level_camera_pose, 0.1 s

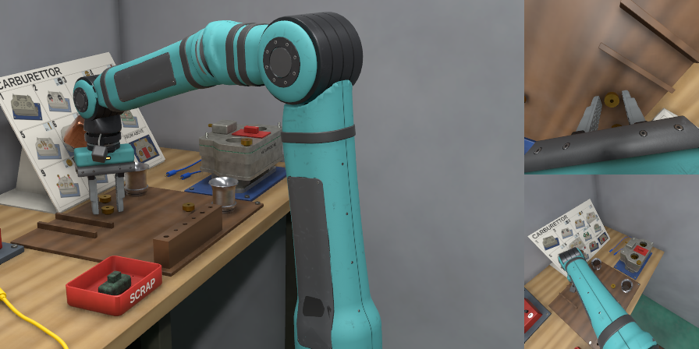R -310 523 1465, 0 100 0, -94 0 -33, 38. Camera 539, 0 30 95, 100 0 0
R422631616500600500406500467038

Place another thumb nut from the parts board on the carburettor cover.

R422631616500600500406500467000
